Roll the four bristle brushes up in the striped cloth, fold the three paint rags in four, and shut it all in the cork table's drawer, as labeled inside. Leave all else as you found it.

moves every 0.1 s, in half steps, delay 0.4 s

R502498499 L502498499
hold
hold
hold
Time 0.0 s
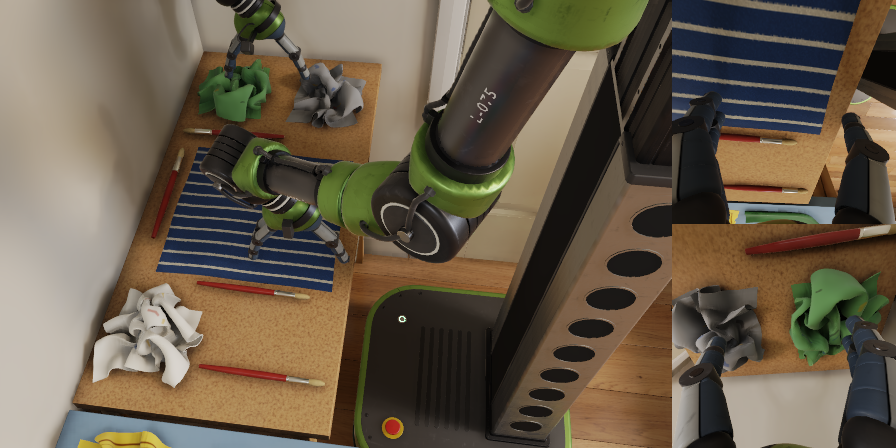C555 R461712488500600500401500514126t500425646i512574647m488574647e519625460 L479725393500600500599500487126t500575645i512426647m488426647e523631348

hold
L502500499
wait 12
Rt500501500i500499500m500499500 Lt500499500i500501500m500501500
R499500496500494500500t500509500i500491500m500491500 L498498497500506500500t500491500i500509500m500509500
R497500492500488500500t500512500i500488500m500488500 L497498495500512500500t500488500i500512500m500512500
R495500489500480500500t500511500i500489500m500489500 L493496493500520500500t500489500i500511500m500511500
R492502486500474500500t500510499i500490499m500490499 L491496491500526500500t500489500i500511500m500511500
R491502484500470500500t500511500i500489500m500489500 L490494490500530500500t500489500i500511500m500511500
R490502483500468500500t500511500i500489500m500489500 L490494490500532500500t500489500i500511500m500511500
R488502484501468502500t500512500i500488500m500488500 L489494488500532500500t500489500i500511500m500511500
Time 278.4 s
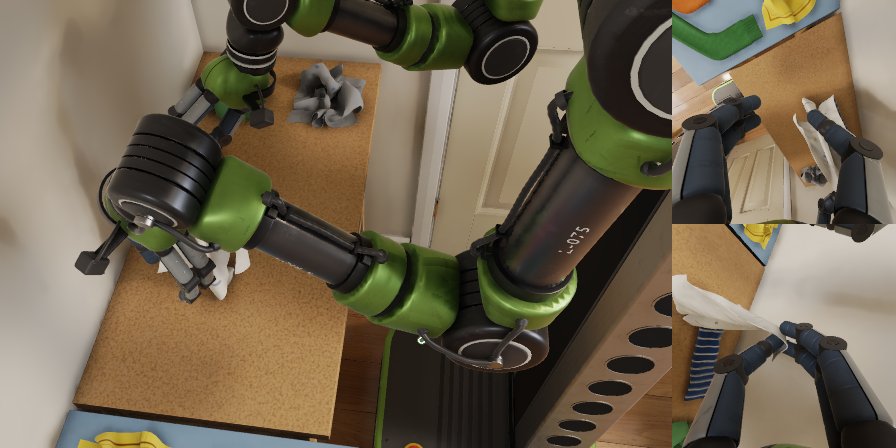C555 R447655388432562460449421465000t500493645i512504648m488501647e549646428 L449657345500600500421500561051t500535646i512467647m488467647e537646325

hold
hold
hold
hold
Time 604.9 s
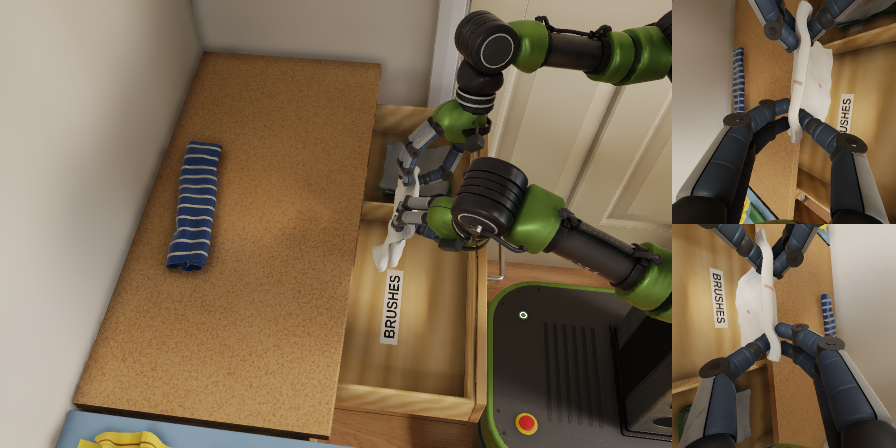C555 R524703414430561462431428510000t500481644i512499645m488498646e634672450 L521703392441563550569572490000t500518645i512500646m488502646e621671335

hold
hold
hold
hold
hold
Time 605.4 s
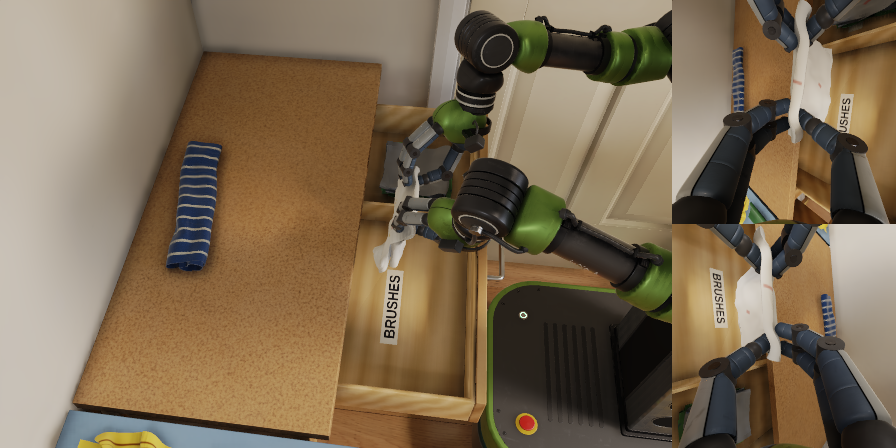C555 R524703414430561462431428510000t500481644i512499645m488498646e634672450 L521703392441563550569572490000t500518645i512500646m488502646e621671335

hold
hold
R502500513 L503498510
R502500528 L503500525
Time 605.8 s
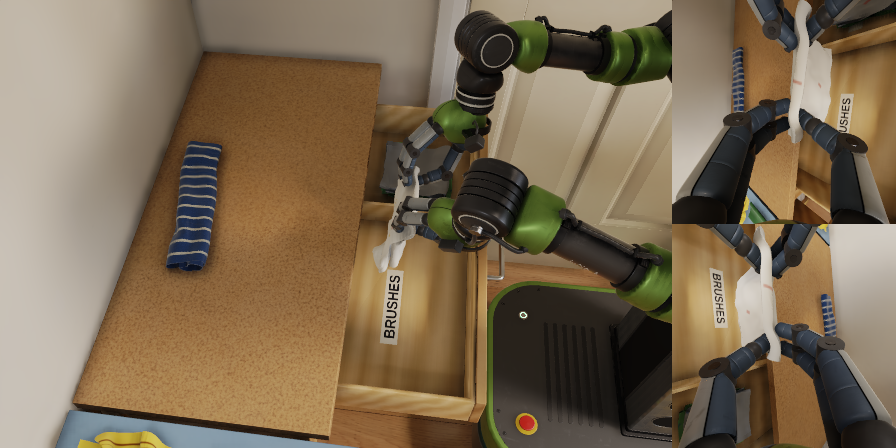C555 R524703414430561462431428510000t500481644i512499645m488498646e634672450 L521703392441563550569572490000t500518645i512500646m488502646e621671335

R504502547502502499500 L502500545
R504502561 L504502561t500490496i500508496m500507496
R504502571 L504502571502502499500t500488495i500509495m500509495
R504502575 L504502575t500486494i500511494m500510494
R504502578 L504504575t500484493i500512493m500511493
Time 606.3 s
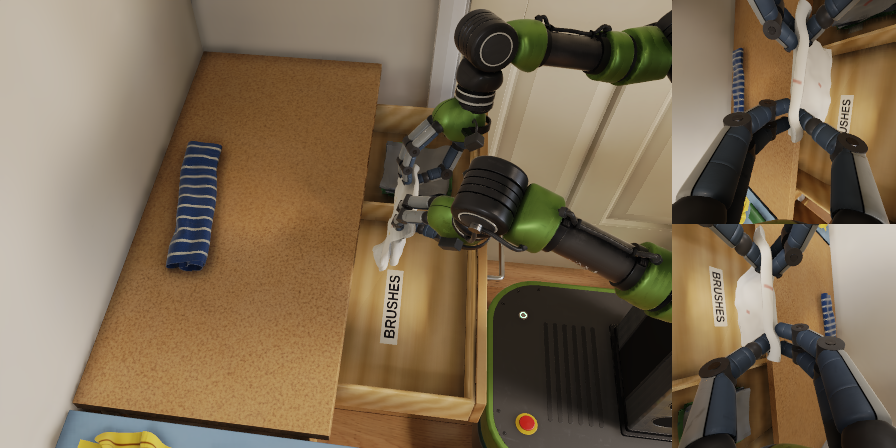C555 R524703417430561462431428510000t500481644i512499645m488498646e635671450 L521703394441563550569572490000t500518645i512500646m488502646e619671335

R506504577502502499500 L504502575t500482492i500514493m500513493
R506504577 L504502575502502499500t500481491i500515492m500514492
R504504575503502500500 L504502575
R503502577503502500500 L504504575
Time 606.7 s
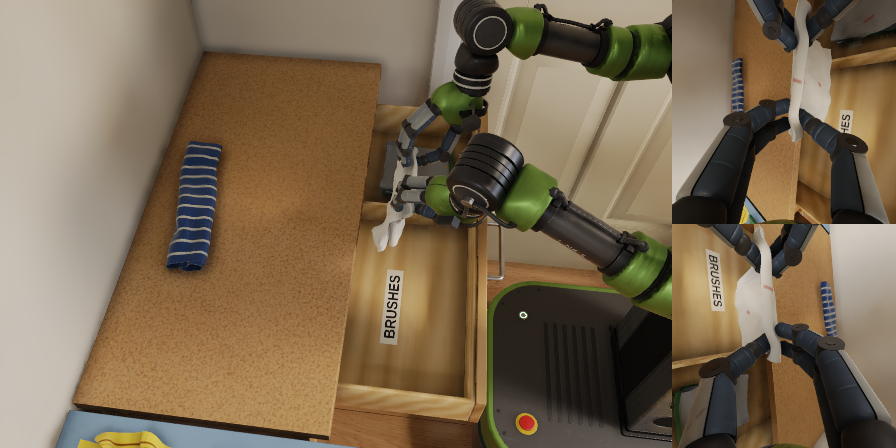C555 R524704426430561463431428510000t500481644i512499645m488498646e635671449 L521704404441563550569572490000t500518645i512501646m488502646e616672336

R503502577 L503504577503502500500
R503504577503502500500 L503504577
R503506577 L503504577
R500510576503502500500 L502508575
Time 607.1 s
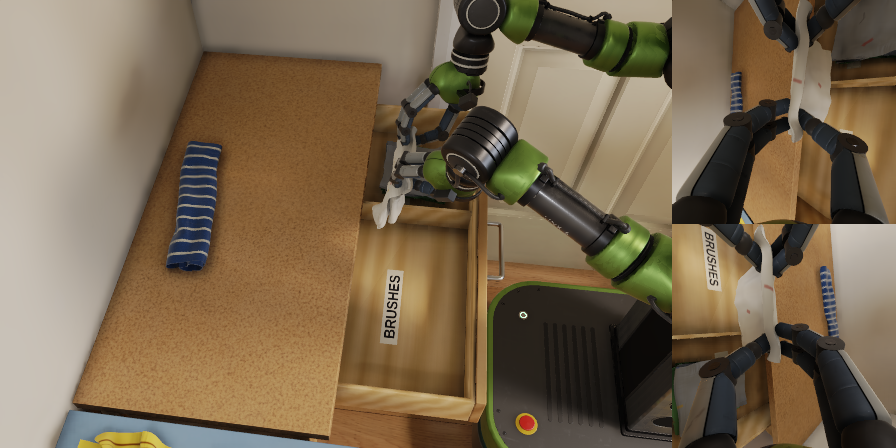C555 R524704439431562463431428510000t500481644i512499645m488498646e635671447 L521704416442563551569572490000t500518644i512501646m488502645e610672339

R497512576 L499512574501502502500
R496516574503502500500 L495516572501504502500
R493522573503502500500i500495498 L494522571
R491528570504504502500 L491528567503502500500
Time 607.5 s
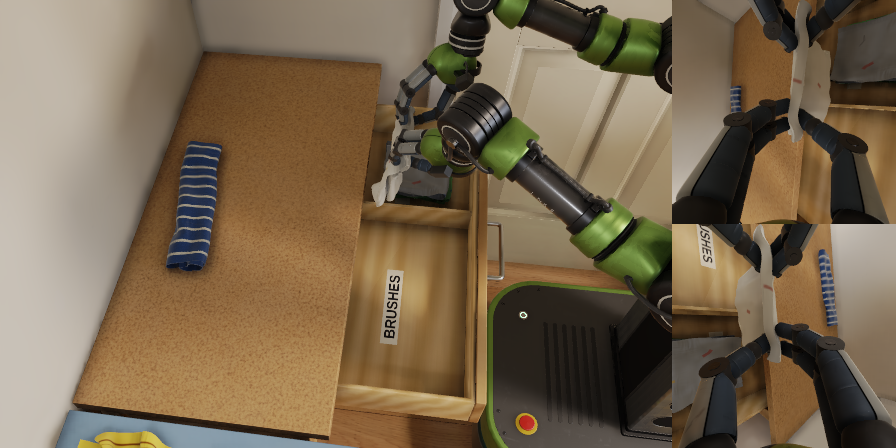C555 R524705451430562464431428510000t500481644i512499645m488498646e633672446 L522705429442563552569572491000t500518644i512501646m488502645e605672344

R487534565 L489534564504502502500
R487544554502502503500t500510497i500494497m500493497 L487544554502502503500
R486550542t500512496i500492496m500491496 L485552540
R488550528t500510497i500494497m500493496 L487550526
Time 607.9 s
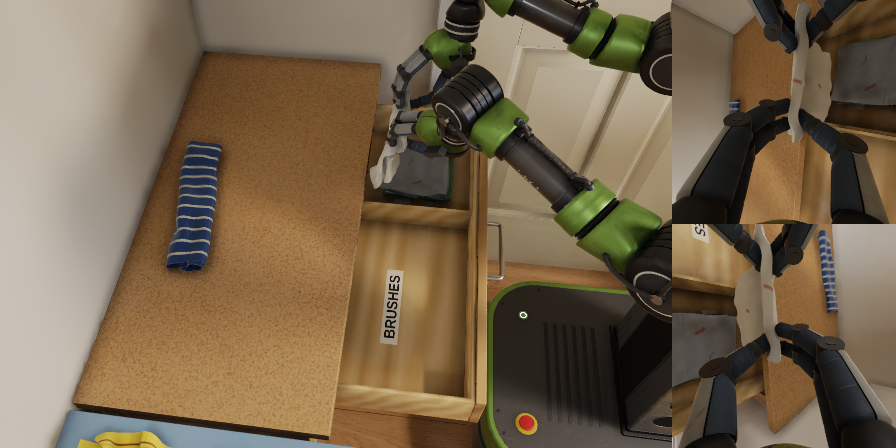C555 R524708463430562465432428510000t500481644i512499645m488498646e628672447 L521708441442562553568572490000t500518644i512501646m488502645e600671350

R490542517502500503500t500508497m500494496 L489544515501500502500
R493526507t500509497m500493496 L493528505
Rt500512496i500492496m500491495 L497514500
Rt500514495i500490495m500489495
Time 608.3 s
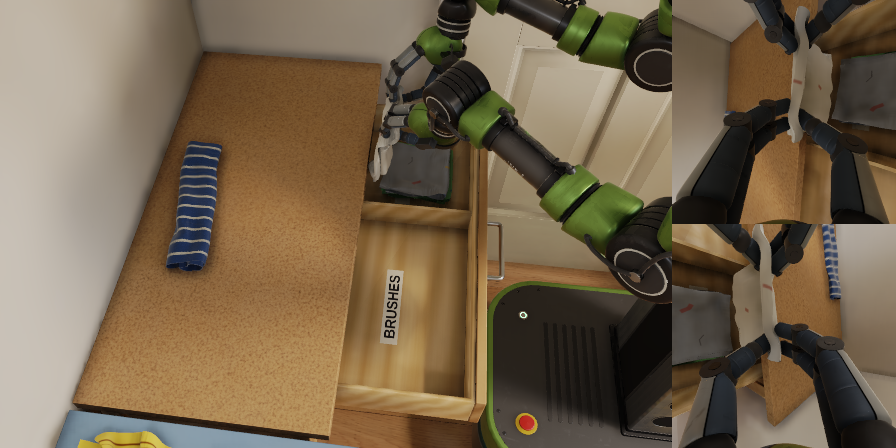C555 R521715473428561467433427510000t500482644i512499645m488498646e624672449 L518714451442561554567573491000t500518644i512501646m488502645e595669356

Rt500515493i500489494m500488493
Rt500517492i500487493m500486492
Rt500518492m500485492
Ri500487493
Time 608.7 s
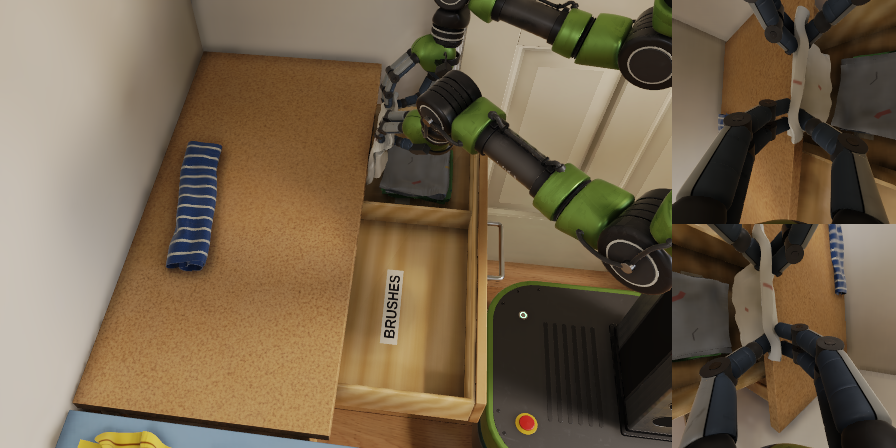C555 R519720475428560467434426509000t500482644i512499645m488499646e622672450 L517720453441560554567574491000t500518644i512501646m488502645e594669358

hold
hold
R503504500 L502504496
R503510500499500498500 L502512496
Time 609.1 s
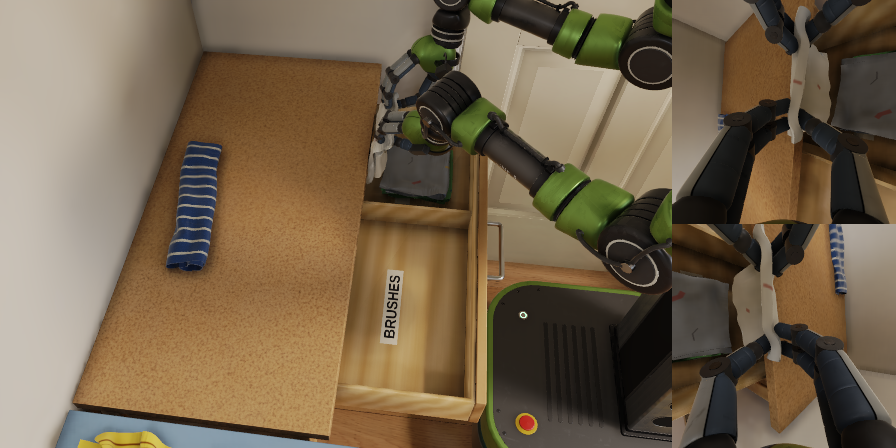C555 R519721475427561467434426509000t500483644i512498645m488498646e622672450 L517720453441560554567574491000t500518644i512501646m488502645e594669358

R503520500 L503520498
R504526499500500497500 L505528497499500498500
R509530499499500496500 L509532496499500496500
R513530498501500494500 L513532494498500494500
R519530496500500493500 L518530494499500491500
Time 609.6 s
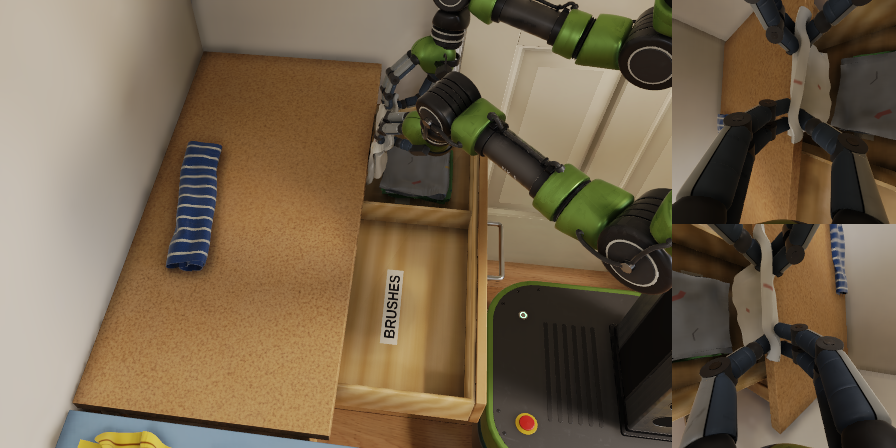C555 R520722475428561467434426509000t500483644i512498645m488498646e622672450 L517721453441560554567574491000t500518644i512501646m488502645e594669359

R522528497499500491500 L523526494499500491500
R527526496499500488500 L524524493497500490500
R527524496499500488500 L527524493499500488500
R528522495500500486500 L527524493498500487500
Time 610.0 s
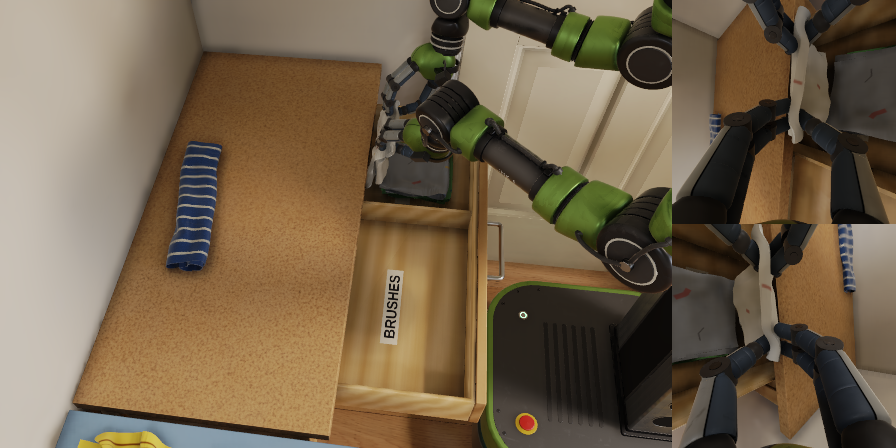C555 R520726475429562467432427510000t500483644i512498645m488498646e622672451 L518726453442561554568573491000t500518644i512501646m488502645e594668359

R528522495498500484500 L529524492498500484500
R529522496498500484500 L529522492498500484500
R529522496498500484500 L529522492498500484500
R529522496498500484500 L529522492498502484500
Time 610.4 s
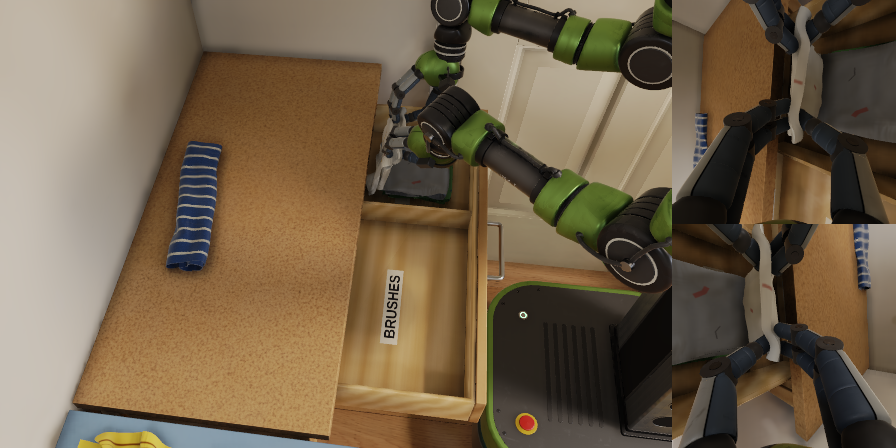C555 R524731474433566466428432510000t500483644i512498645m488498646e623672450 L522731452446565553572568490000t500518644i512501646m488502645e594669359

R528520495498500484500 L529522492497502482500
R528520495497500482500 L527522493497500482500
R529522496497500482500 L527522493497500482500
R529522496497500482500 L527522493497500482500
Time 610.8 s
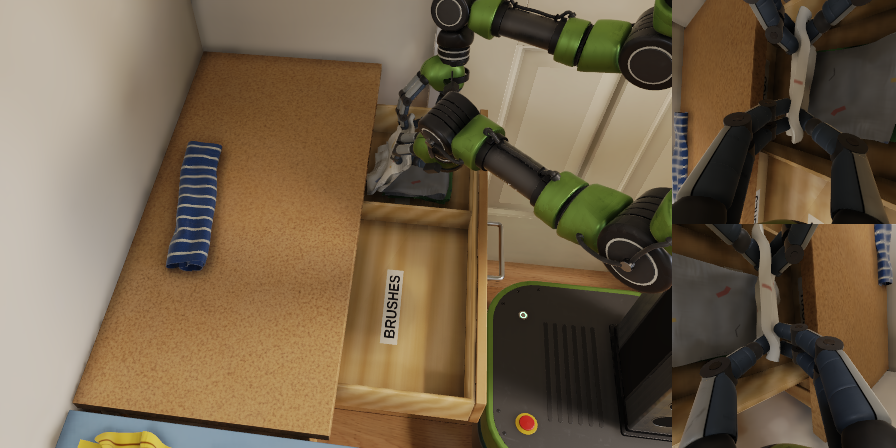C555 R528735474438571466423437511000t500483644i512498645m488498646e623672450 L526734452451569553577563490000t500518644i512501646m488502645e594668359

R529520496499500481500 L529522492497500482500
R529520496499500481500 L530522491497500482500
R531520495499500481500 L531520492497500482500
R529518496497500482500 L531520492497500482500
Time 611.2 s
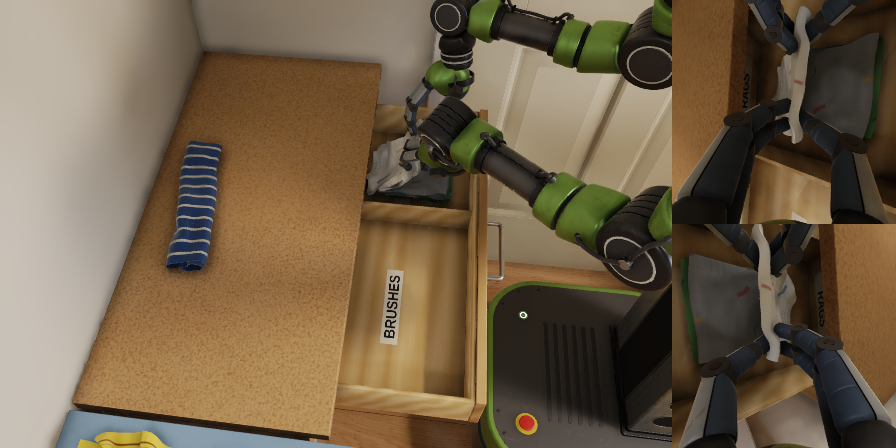C555 R533738473445575465417445512000t500483644i512498645m488498646e622672451 L530738451458574552583555489000t500518644i512501646m488502645e593668359

R529516496498500484500 L531518492497500482500
R527514496498500487500 L526516491497502485500
R522512497499500488500 L521512492499502488500
L513508494500500493500
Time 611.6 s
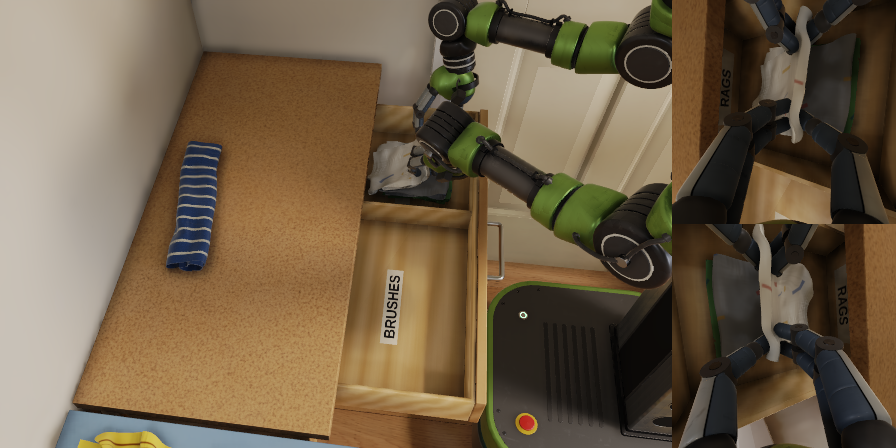C555 R537742472452580464412453513000t500483644i512498645m488498646e621672451 L535742450465579551588547488000t500518644i512501646m488502645e593668360

L508504494499500496500
hold
hold
L502498496
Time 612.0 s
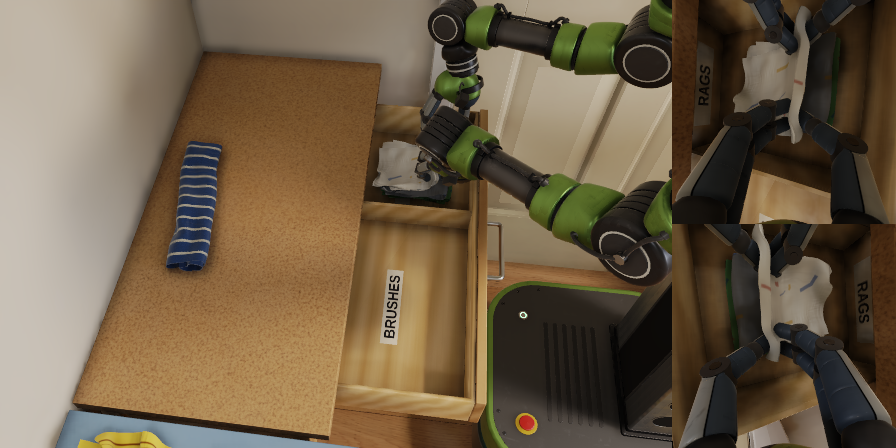C555 R542745472459583463409461513000t500483644i512498645m488498646e621672451 L539745450472582550591539487000t500518644i512501646m488502645e592668361

Lt500481492
hold
hold
hold
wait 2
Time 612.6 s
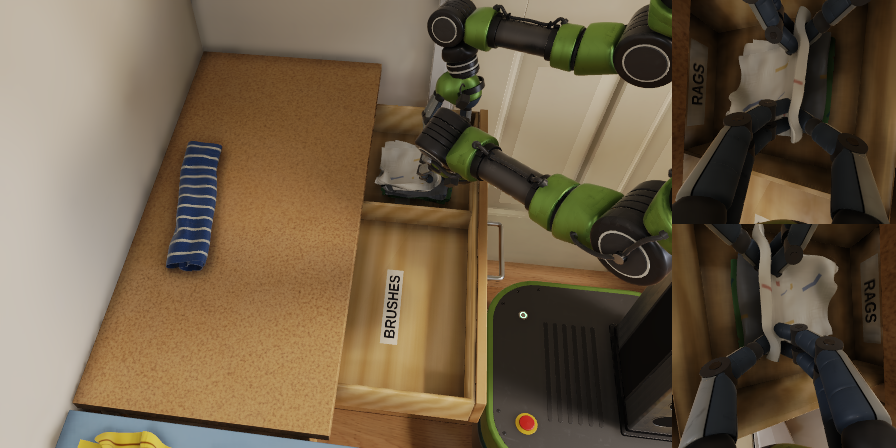C555 R543746472460584463408462513000t500483644i512498645m488498646e621672451 L540745450473583550592537487000t500517644i512500646m488502645e592668361

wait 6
R502492499 L500494497
R502486499 L502488499
R502480499 L503482498
R503478498 L505478497501500502500
R503476498500500503500 L505476497
R504476499 L505478497501500504500
R506478498501500504500 L505480497
R506482498 L505482497t500487495i500511495m500510495
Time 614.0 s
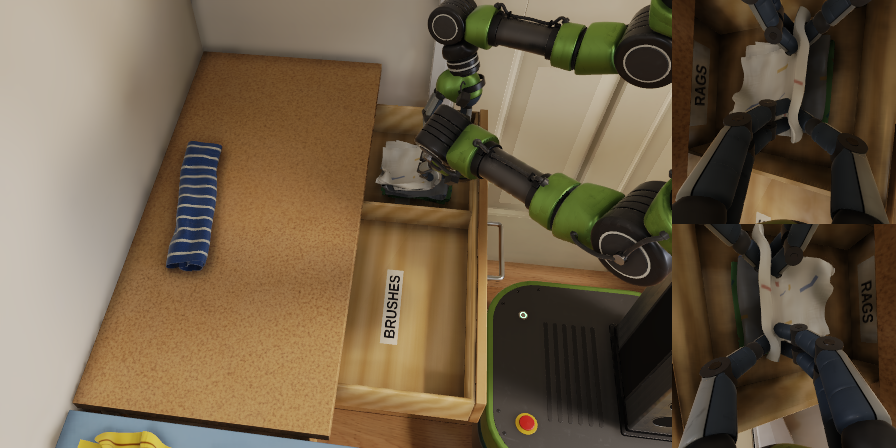C555 R543744472460584463408462513000t500483644i512498645m488498646e621672451 L540744450473583549592537487000t500517644i512501646m488502645e592668361

R506488498 L505486497t500485494i500512494m500511494
Lt500483493i500513493m500512493
Lt500481492i500515492m500514493
hold
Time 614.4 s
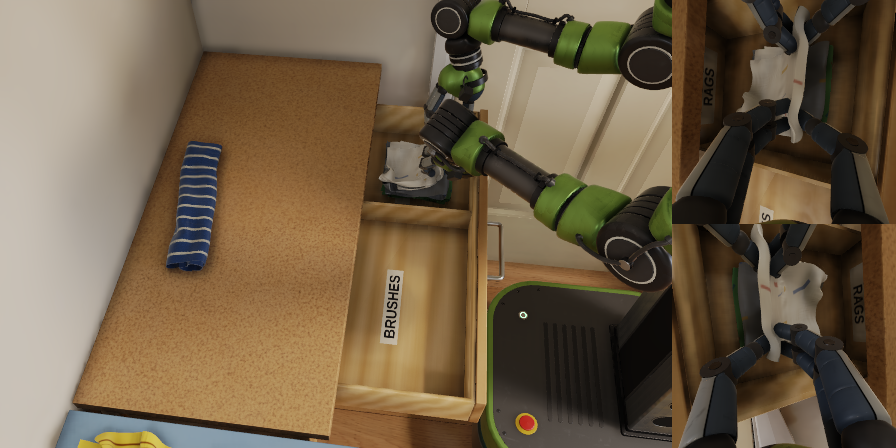C555 R543740471459583463409461513000t500483644i512498645m488498646e623672450 L541740450472582550591539487000t500517644i512500646m488502645e594668359

hold
Lm500514492
hold
hold
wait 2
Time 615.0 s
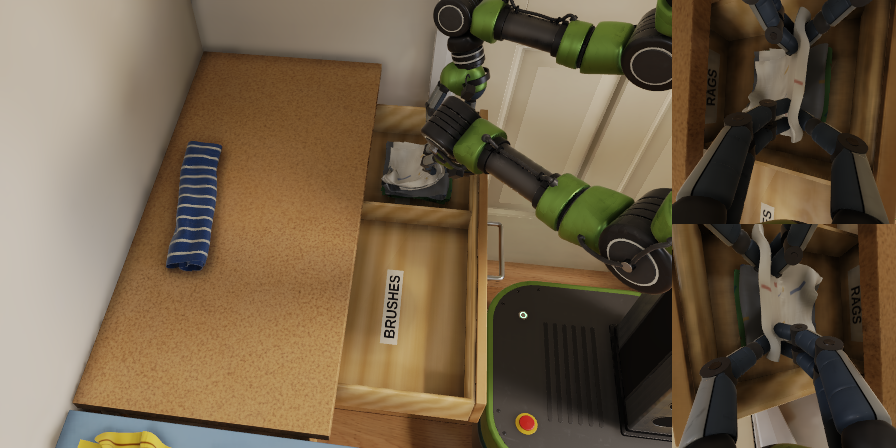C555 R544739471458583463409460513000t500483644i512498645m488498646e623672450 L541739450472582550591539487000t500517644i512501646m488503646e594669359

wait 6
R500502500 L499504498
R497510500 L497510500
R496516501500500497500 L496518498500500497500
R494522499499498496500 L494522499499500496500
R496524501499498496500 L496524498499500496500
R497524500499500496500 L496522498499500496500
Rt500515494i500489494m500488493 L498516497
Rt500517493i500488494m500486493
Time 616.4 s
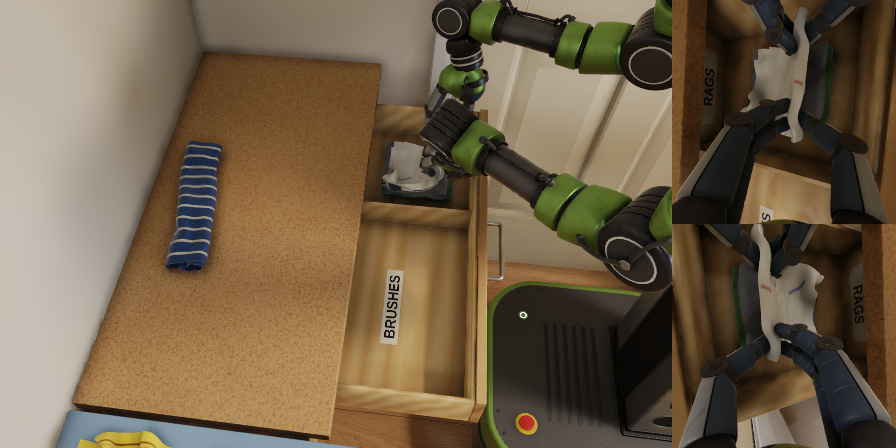C555 R543741472459583463409461513000t500483644i512498645m488498646e623672450 L540741450472582550591539487000t500517644i512501646m488503646e594668359

Rt500518492i500487493m500486492 L500502497
hold
hold
Rt500516493i500491494m500489493 Lt500483493i500512493m500510494
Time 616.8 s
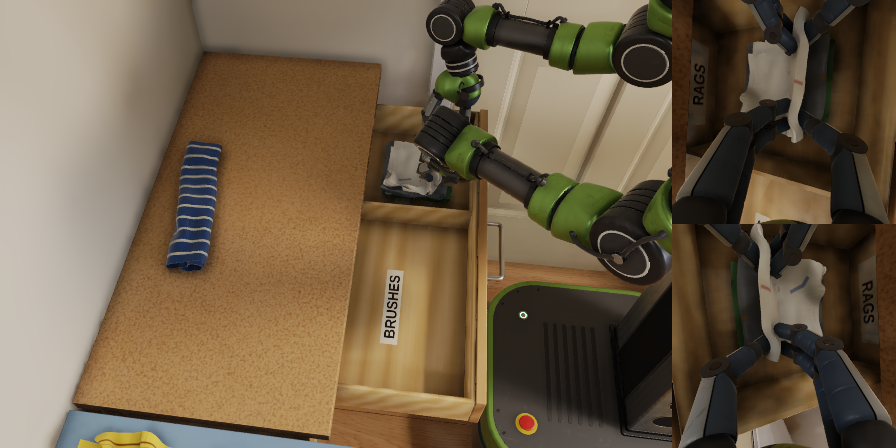C555 R542745472461584462408463513000t500483644i512498645m488498646e620672452 L540745450474583549592536487000t500517644i512501646m488503646e591667361

Rt500508497i500503498m500502497 Lt500491497i500499497m500497498
Rt500499500i500517501m500516500 Lt500501500i500485500m500483500
Rt500495502i500521502m500521501 Lt500504501i500480501m500479501
Rt500493503i500520502m500520502 Lt500507502i500481501m500479501
Rt500496502i500511501m500511501 Lt500505501i500489500m500489501
Ri500504500 Lt500502501i500496500
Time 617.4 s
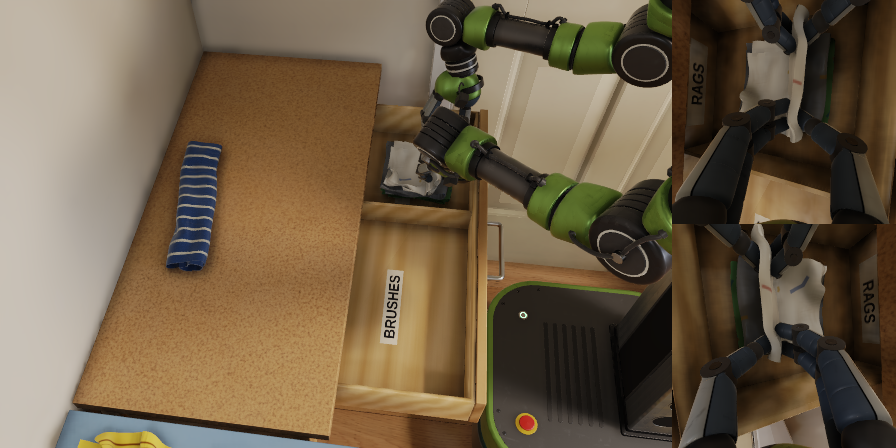C555 R542745472461584463408463513000t500484643i512501645m488501645e620672452 L540745450474583549592536487000t500516644i512498646m488500645e591667361

hold
Rm500499500 Lm500501500
L502496499i500501500
R502496499
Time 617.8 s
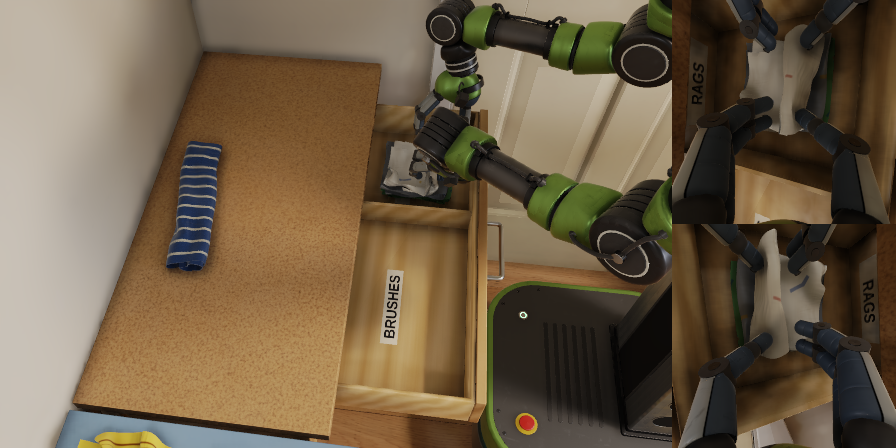C555 R542745472461584463408463513025t500479646i512521647m488521646e620672452 L540745449474583549592536487025t500522645i512479646m488479646e591667361

R502494499 L502494499
R502492499 L502492499
R502490499 L502490499
R502486499 L502486499
R500482497 L502482499501500502500
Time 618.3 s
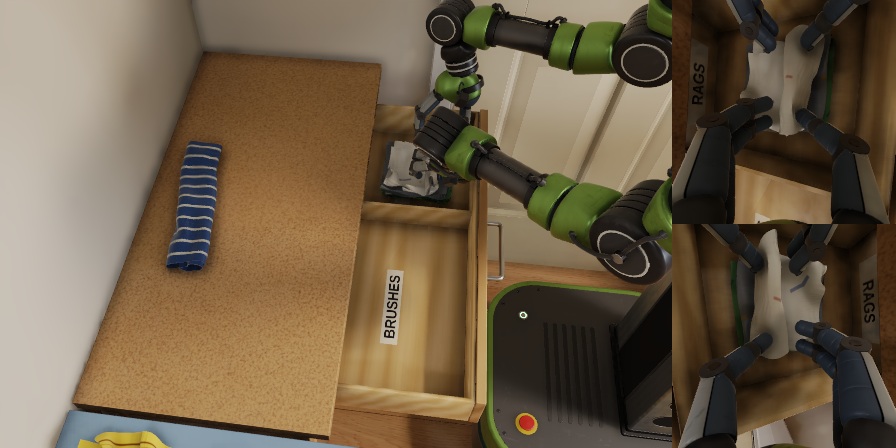C555 R542745472461584463408463513024t500479646i512520647m488520646e620672452 L540745450474583549592536487025t500522646i512480646m488480646e592668361

R500478497500500503500 L502478499500500503500
R503474498501500504500 L503474498501500504500
R506472498502500506500 L503472498502500506500
R506468498501500509500 L508470497501500509500
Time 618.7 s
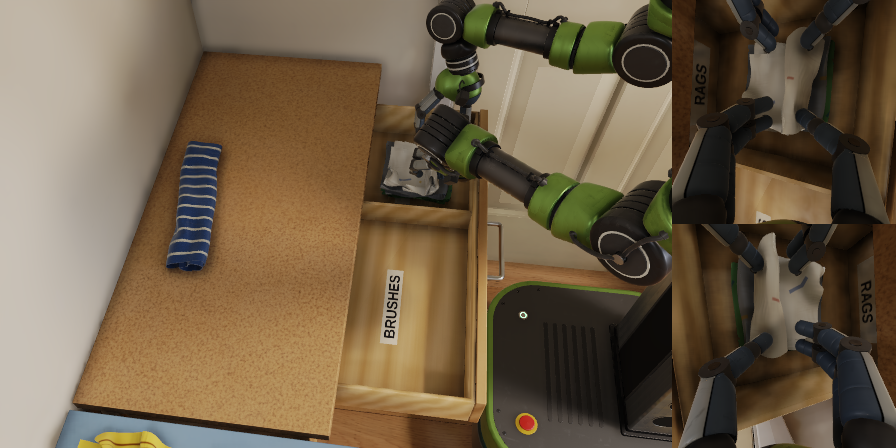C555 R542743472461584463408463513024t500479646i512520647m488520646e621672451 L540743450474583549592536487024t500522646i512480646m488480646e592668361

R508464497503500510500 L508464497503500510500
R508460497502500513500 L509460499502500513500
R506454498503500518500 L508454497503500518500
R503450498502500520500 L503450498502500520500
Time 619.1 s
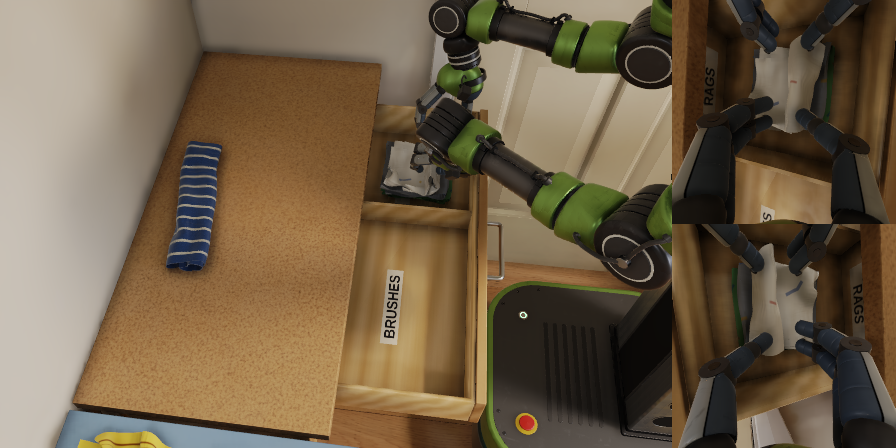C555 R543740472459584463409462513024t500479646i512520647m488520646e622672451 L540740450473582550592538487024t500522646i512480646m488480646e593668359

R497446500503500522500 L496444498503500522500
R488442501503500525500 L488442501505500524500
R486448500502500520500 L486448500502500520500
R490466500502498513500 L488466501502500513500
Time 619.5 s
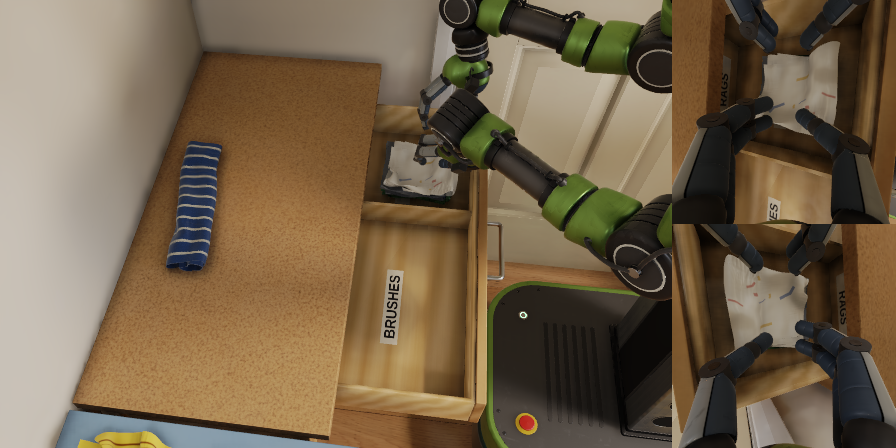C555 R543734472454581464411455513024t500479646i512520647m488520646e626672448 L541734449467580550589544488024t500522646i512480646m488480646e597669356

hold
R499494498
hold
hold
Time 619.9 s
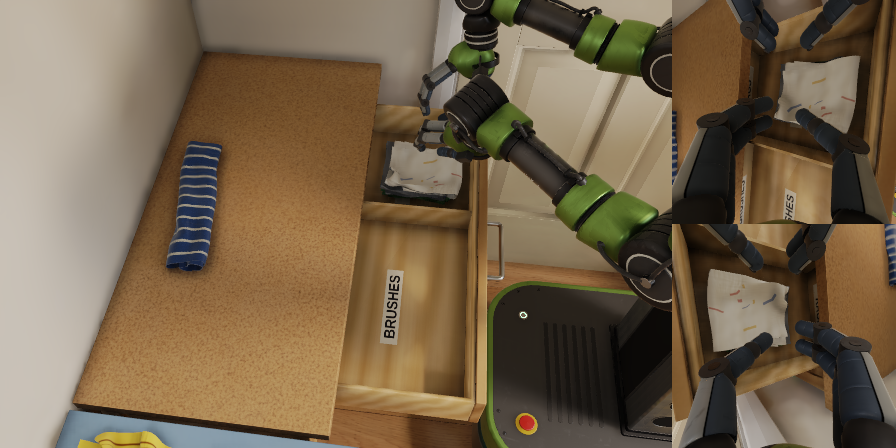C555 R542725472444575465418444512024t500479646i512520647m488520646e630672445 L539725450457574552583555488024t500522646i512480646m488480646e600670353

hold
hold
hold
R500498497
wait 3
R502494496501502502500 L491494484t500508499i500492500m500491500
R503488493503504505500 L480488468499500498500t500516499i500483500m500483500
R505480489506506505500 L462478446497498495500t500524500i500476500m500476500
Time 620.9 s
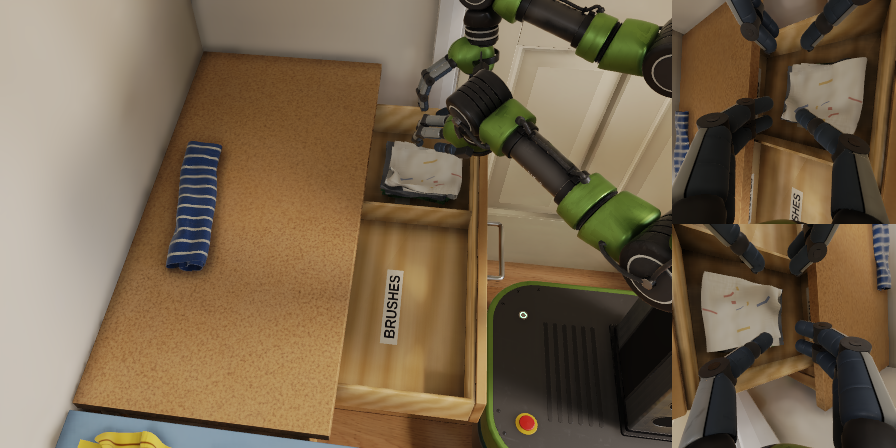C555 R541723472442574465419442511024t500479646i512520647m488520646e631672445 L538723450456573552581558489024t500522646i512480646m488480646e600670353

R505474487509506509500 L449472428497498492500t500527500i500473500m500473500
R507470485509506509500 L441466417496498491500i500480500m500480500
R505468487510506510500 L438466412496498491500
R505468487510508510500 L433468413495496489500
R505468487510508510500 L428472416495492489500
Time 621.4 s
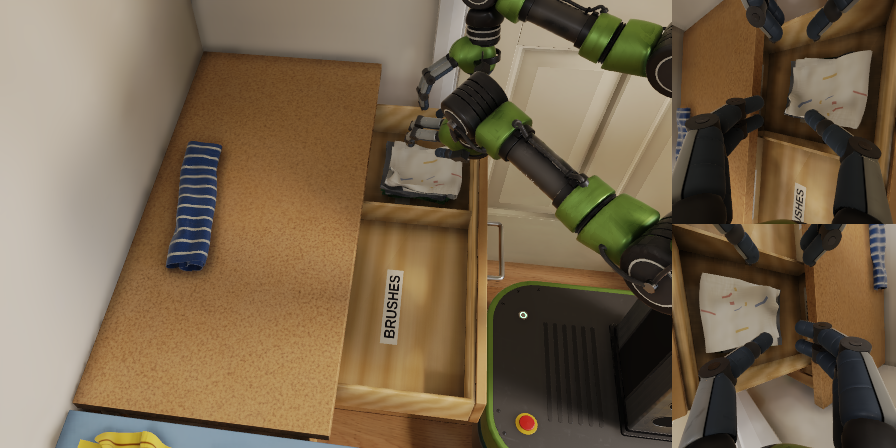C555 R541722471441573467420441512024t500479646i512520647m488520646e632672444 L535722446456574551582557488052t500536645i512466647m488466647e600671352

R507468485510508510500 L421476423492488486500
R505468487511508509500 L414482431493482483500
R505468487511508509500 L409486437492478481500
R505468487510506510500 L407490441492474481500
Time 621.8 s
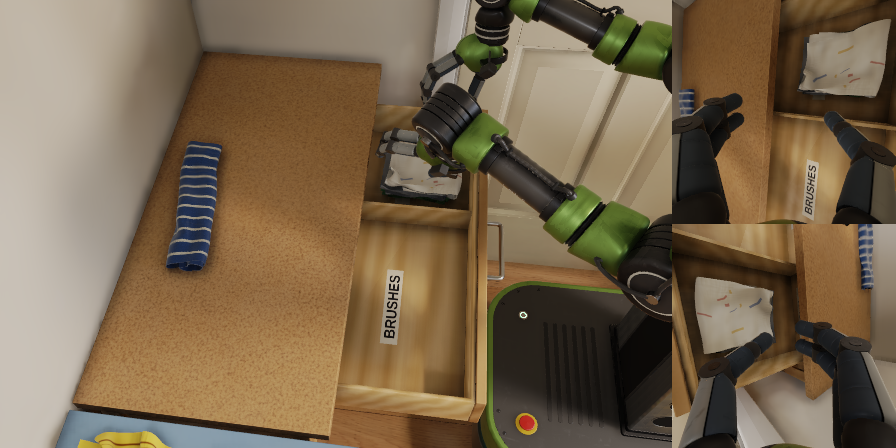C555 R541717469436572473424436511024t500479646i512520647m488520646e637671441 L525716433460577550585552488090t500555645i512447647m488447647e598671350

R505472487509506509500 L418492450494478485500
R505478489506504508500 L435494460495482486500
R504486492 L461496476
R503492498 L481496487498494497500
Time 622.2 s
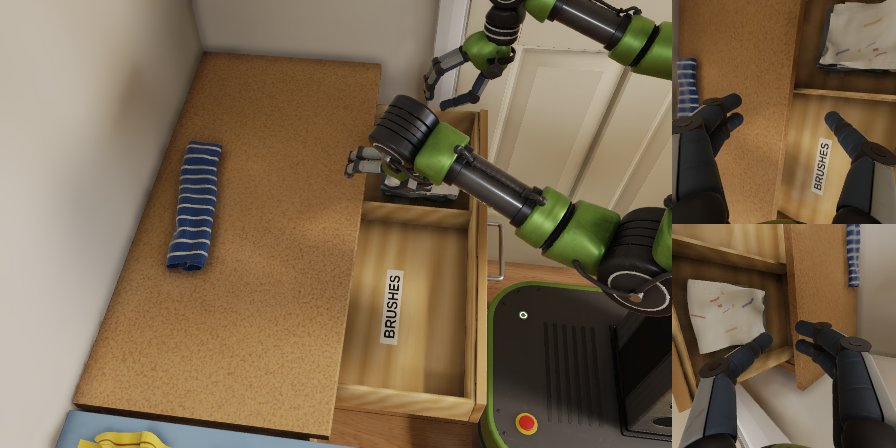C555 R542711467431570481428431511024t500479646i512520647m488520646e644669438 L510713420464583542590542495091t500555645i512447647m488447647e586668353

hold
hold
hold
hold
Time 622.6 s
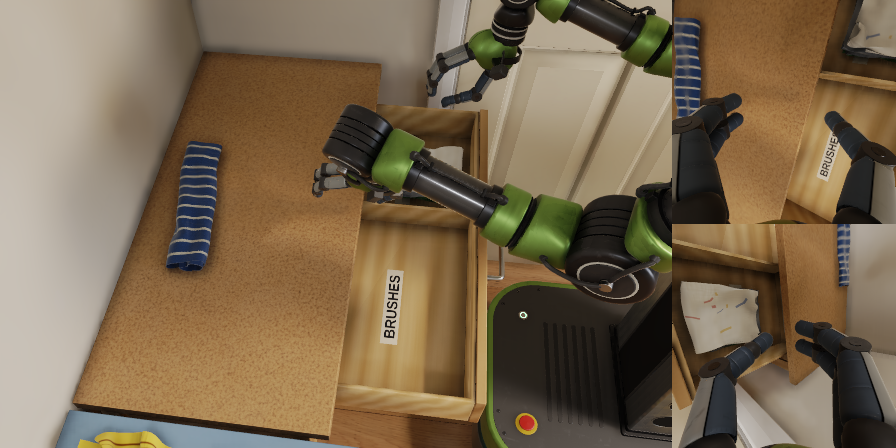C555 R542708466428568485431428510024t500479646i512520647m488520646e647669438 L500713414466586537593536502091t500555645i512447647m488447647e580666354

B506500500
B516500500
B528500500
B538500500
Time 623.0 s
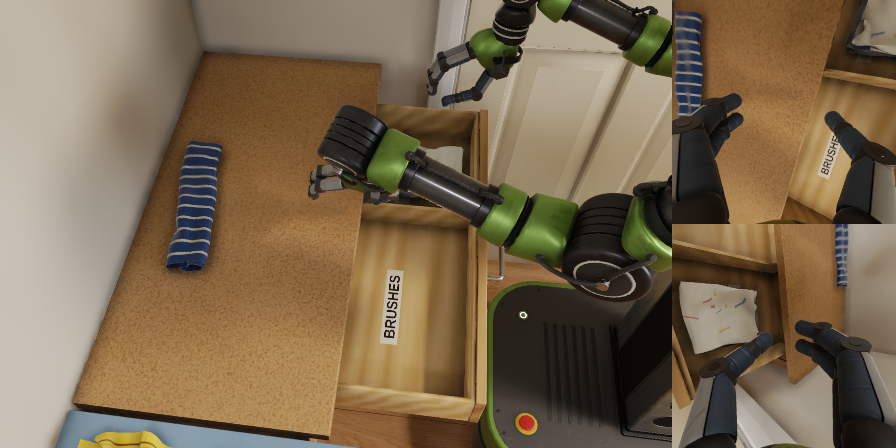C555 R543708466427567485431428510024t500479646i512520647m488520646e647669437 L499713413466587536593536503091t500555645i512447647m488447647e579665354

B547500500
B553500500
B556500500
B557500500
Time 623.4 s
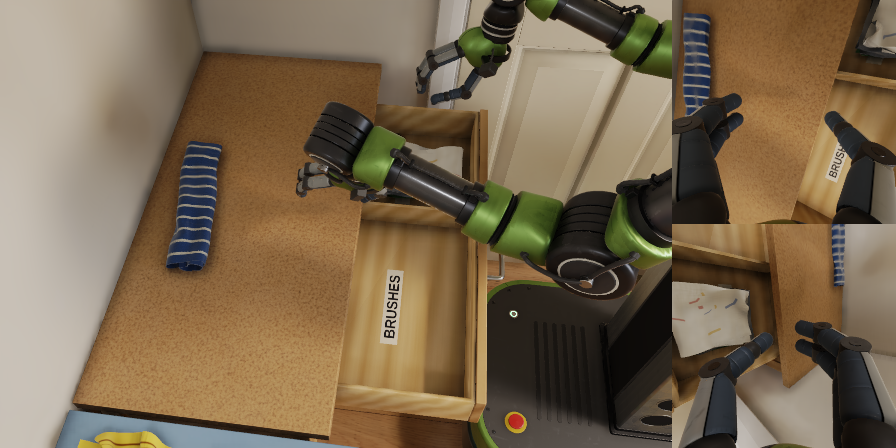C555 R535707467427567485432428510024t500479646i512520647m488520646e641669438 L492712414465586536593536503091t500555645i512447647m488447647e573665355

B555500500
B551500500
B545500500
B537500500
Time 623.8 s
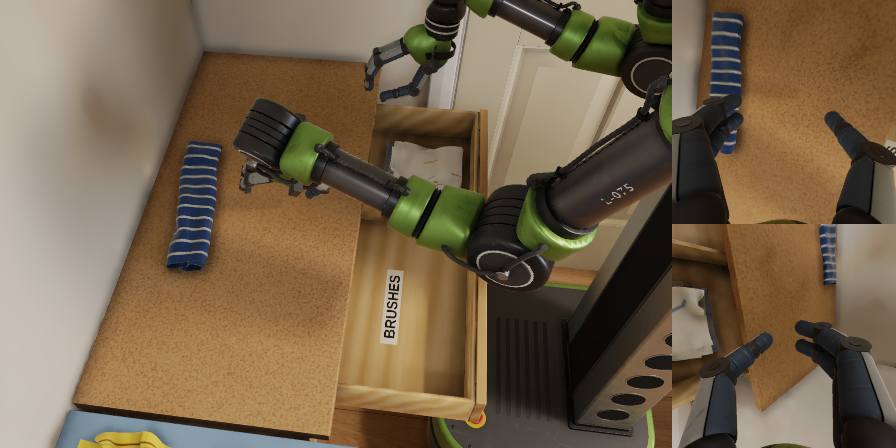C555 R511708470428567485431428510024t500479646i512520647m488520646e620669441 L468713417466587536593536503091t500555645i512447647m488447647e551665358

B526500500
B515500500
hold
hold
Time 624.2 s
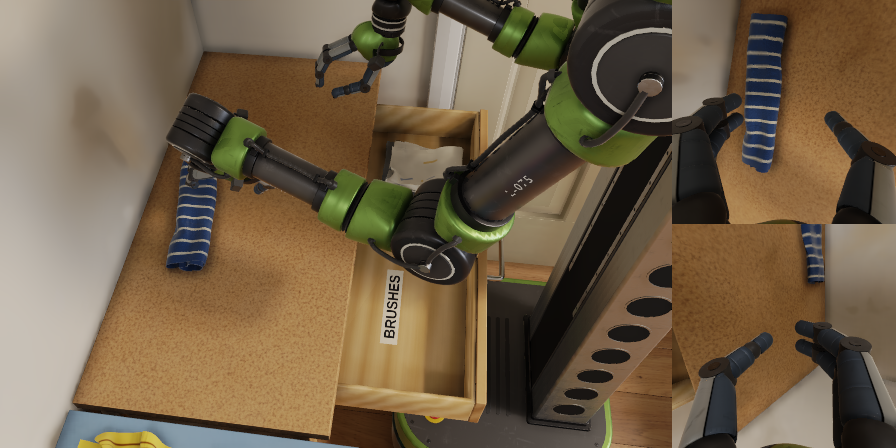C555 R490708473428567485431428510024t500479646i512520647m488520646e598669444 L447713420466587536593536503091t500555645i512447647m488447647e529666361

hold
hold
hold
hold
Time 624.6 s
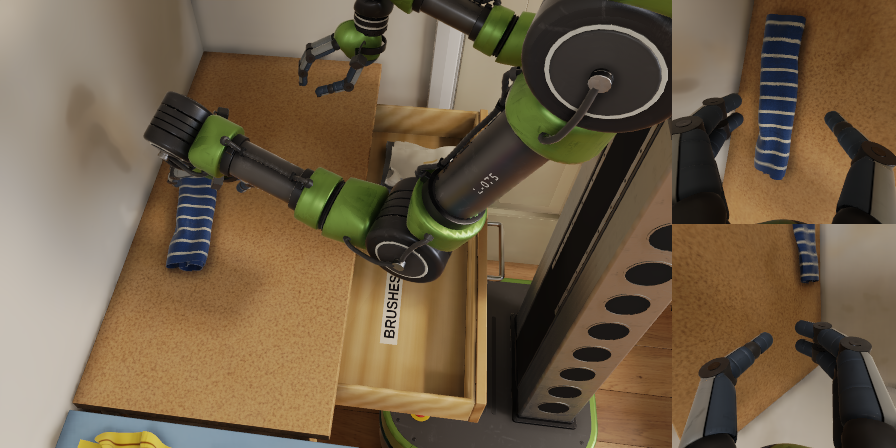C555 R485708474428567485431428510024t500479646i512520647m488520646e590668445 L442713421466587536593536503091t500555645i512447647m488447647e522666362

hold
hold
hold
hold
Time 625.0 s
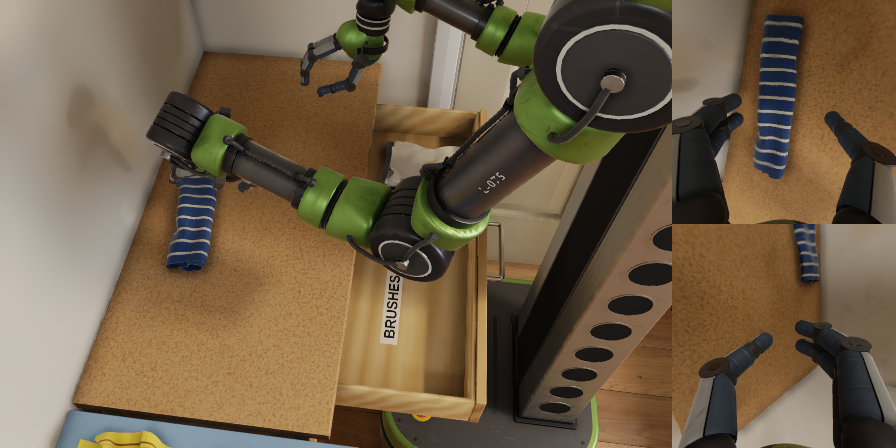C555 R485708474428567485431428510024t500479646i512520647m488520646e590669445 L442713421466587536593536503091t500555645i512447647m488447647e522665362

hold
hold
L496504501500500497500
L490508503500498493500
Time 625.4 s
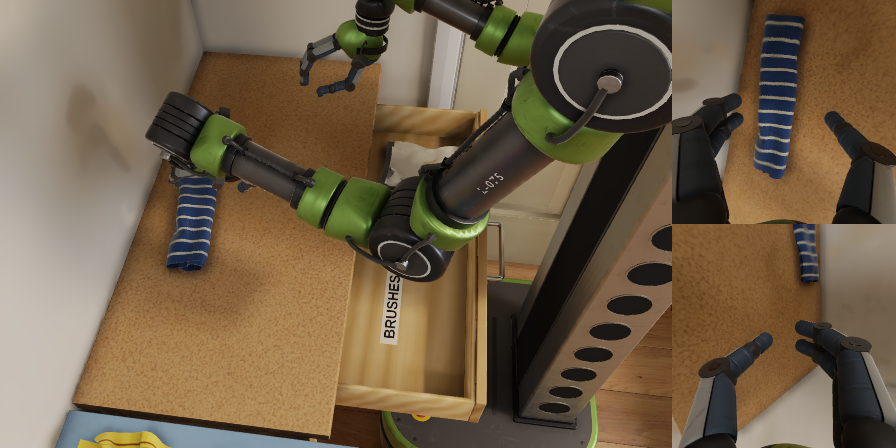C555 R485708474427567485431428510024t500479646i512520647m488520646e590669445 L442713421466587536593536503091t500555645i512447647m488447647e522665362

L481514504498498487500
L475520506497496482500
L469522508498496480500
L469524508498496480500
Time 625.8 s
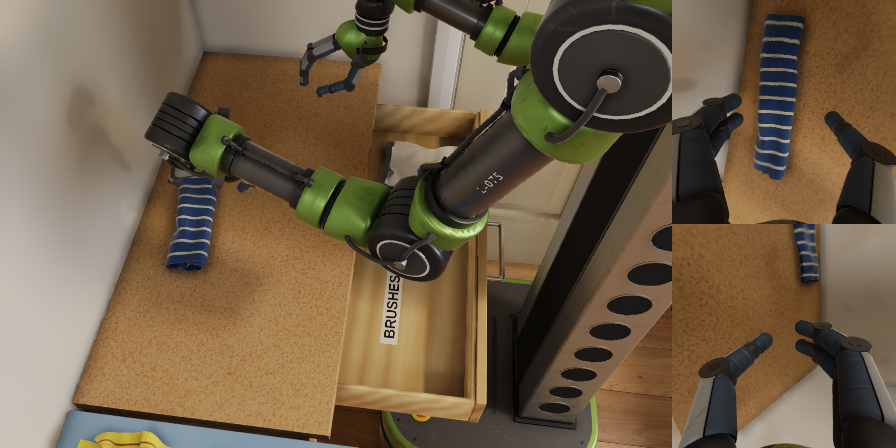C555 R485708474427567485431428510024t500479646i512520647m488520646e590669445 L442713421466587536594535503091t500555645i512447647m488447647e522665362

L470524506498496480500
L473526504498496480500
L478532503499496481500
L481536501500498483500
